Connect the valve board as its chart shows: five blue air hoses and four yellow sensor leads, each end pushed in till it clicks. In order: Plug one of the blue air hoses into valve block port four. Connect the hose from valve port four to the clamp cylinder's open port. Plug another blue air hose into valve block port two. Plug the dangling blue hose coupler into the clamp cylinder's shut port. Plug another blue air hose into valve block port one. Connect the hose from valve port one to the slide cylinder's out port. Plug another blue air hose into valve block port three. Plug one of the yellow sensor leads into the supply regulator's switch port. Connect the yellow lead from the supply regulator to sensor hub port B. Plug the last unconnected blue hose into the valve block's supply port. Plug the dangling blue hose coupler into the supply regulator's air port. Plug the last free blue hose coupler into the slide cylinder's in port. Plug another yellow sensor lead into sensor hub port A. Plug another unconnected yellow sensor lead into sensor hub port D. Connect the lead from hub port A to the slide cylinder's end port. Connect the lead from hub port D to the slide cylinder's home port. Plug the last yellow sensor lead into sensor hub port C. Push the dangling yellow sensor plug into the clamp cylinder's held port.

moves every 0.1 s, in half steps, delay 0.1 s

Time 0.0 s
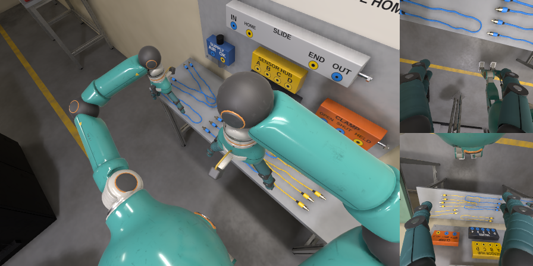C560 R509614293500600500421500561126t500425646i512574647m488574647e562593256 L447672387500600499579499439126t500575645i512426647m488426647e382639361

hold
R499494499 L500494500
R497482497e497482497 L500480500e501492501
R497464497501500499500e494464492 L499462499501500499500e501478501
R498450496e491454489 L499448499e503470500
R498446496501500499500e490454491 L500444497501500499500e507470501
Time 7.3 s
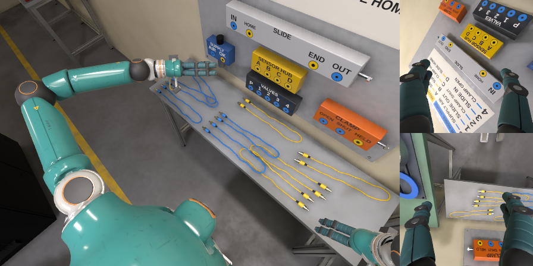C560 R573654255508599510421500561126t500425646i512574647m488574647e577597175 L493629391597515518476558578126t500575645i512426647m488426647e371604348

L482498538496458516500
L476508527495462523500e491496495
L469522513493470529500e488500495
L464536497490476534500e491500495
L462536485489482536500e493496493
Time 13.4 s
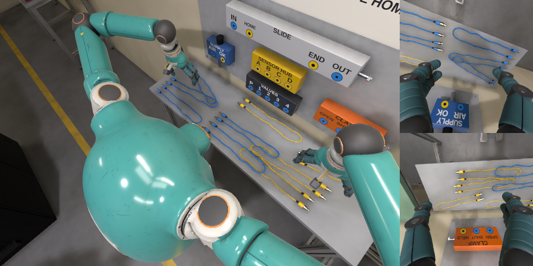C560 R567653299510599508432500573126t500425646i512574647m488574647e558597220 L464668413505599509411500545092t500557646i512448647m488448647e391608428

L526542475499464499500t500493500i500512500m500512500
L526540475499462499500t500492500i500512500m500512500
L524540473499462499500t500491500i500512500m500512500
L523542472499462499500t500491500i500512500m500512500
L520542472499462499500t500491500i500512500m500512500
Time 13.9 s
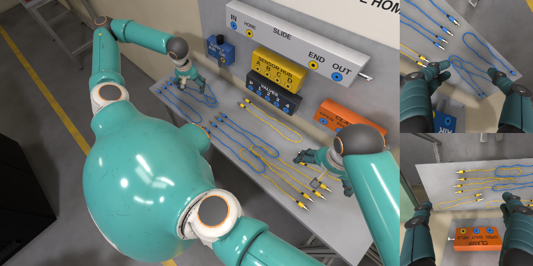C560 R567653299510599508432500573126t500425646i512574647m488574647e558597220 L471679405503599510401501512063t500546646i512466647m488466647e404617433

L518542471499464499500t500490500i500512500m500512500e544526508
L517542469499464499500t500488500i500505500m500505500
L517542467499462499500t500488500i500505500m500505500
L514542467499462499500t500488500
L511542467499464499500t500497499i500504499m500504499
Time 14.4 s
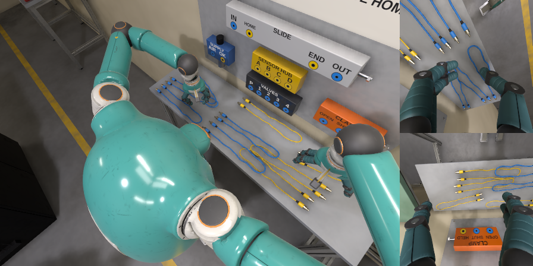C560 R567653299510599508432500573126t500425646i512574647m488574647e558597220 L476691397500600510403502477036t500530646i512477647m488477647e416626434

L511542467499464499500t500486495i500513496m500513496
L511542467499462499500t500497500i500501500m500501500
L510544468499462499500t500487497i500507498m500507498
L509546473500464497500t500502502i500494502m500494502
L507550474500464497500t500501501
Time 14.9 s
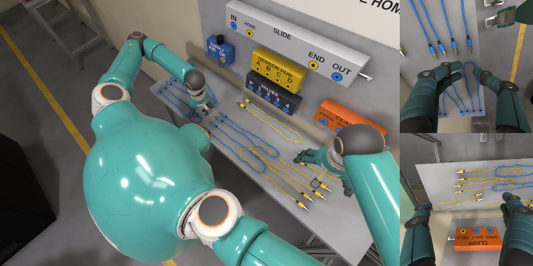C560 R567653299510599508432500573126t500425646i512574647m488574647e558597220 L478702388497600508417502445016t500518644i512485645m488485645e425637432

L509554476499468499500
L506550481500480500500t500502501
L502540489500490500500
L503524494
L501510499
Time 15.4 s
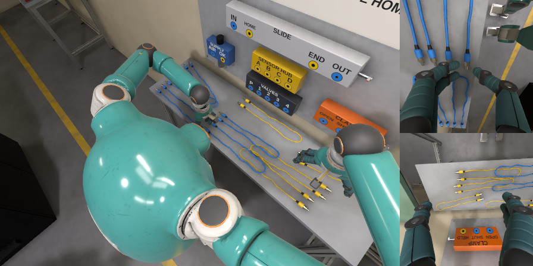C560 R567653299509599508432500573126t500425646i512574647m488574647e558597220 L480715383496600507430503429024t500521645i512480647m488480647e428647430

hold
hold
hold
L501516499
L503534497
L500542497
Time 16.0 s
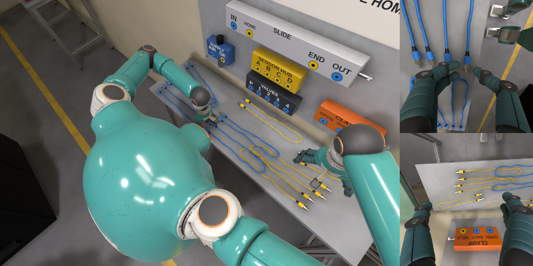C560 R567653299509599508432500573126t500425646i512574647m488574647e558597220 L480718383496600507430503429025t500521645i512480647m488480647e428649429

L500538500
L500532500e500510494
L500526500
L501514499
hold
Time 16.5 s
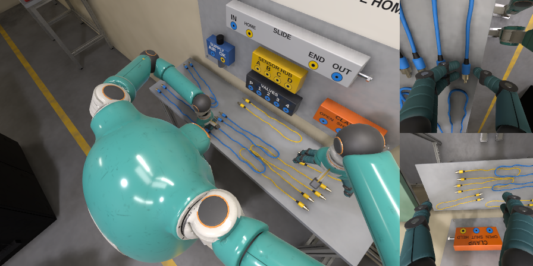C560 R567653299510599508432500573126t500425646i512574647m488574647e558597220 L480725383496600507430503429024t500521645i512479647m488480647e428652428

hold
hold
L500502500
L501496499t500501502
hold
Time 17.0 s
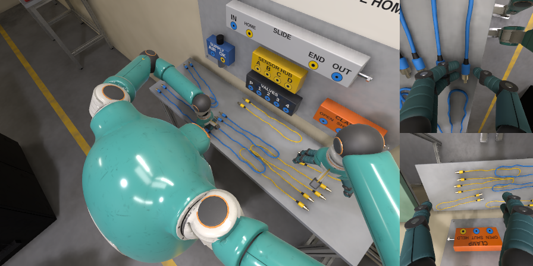C560 R567654299509599508432500573126t500425646i512574647m488574647e558597220 L480725382496600507430502429024t500521645i512479647m488480647e428652428

L501502499
L500508500
L500512500t500500499
Lt500494500i500504500m500504500
Lt500495500i500505500m500505500
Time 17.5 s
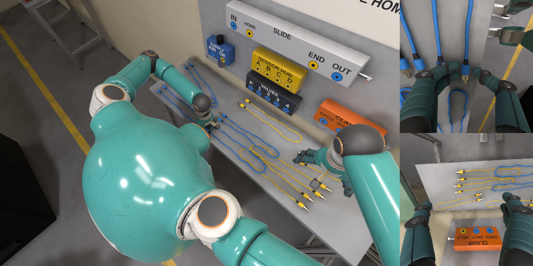C560 R567653299510599508432500573126t500425646i512574647m488574647e558597220 L480725382496600507429502429024t500521645i512479647m488480647e428652428

Lm500505500
L502512504501500499500t500495500i500505500m500505500
Lt500495500i500505500m500505500
Li500505500m500505500
Lt500500501i500505500m500506500
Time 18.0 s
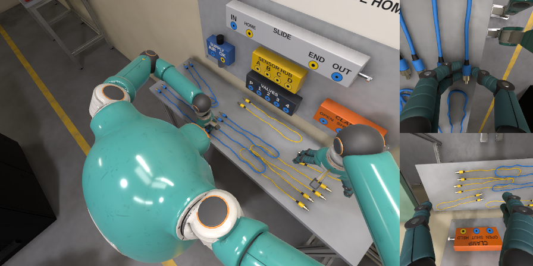C560 R567653299509599508432500573126t500425646i512574647m488574647e558597220 L480725382496600506429502429013t500516646i512485647m488486647e428652428

Lt500496499i500503499m500503499
Lt500489495i500508496m500508496
Lt500481491i500513494m500513493
L500510506t500480491i500513494m500514493
L500506506t500482492m500513494
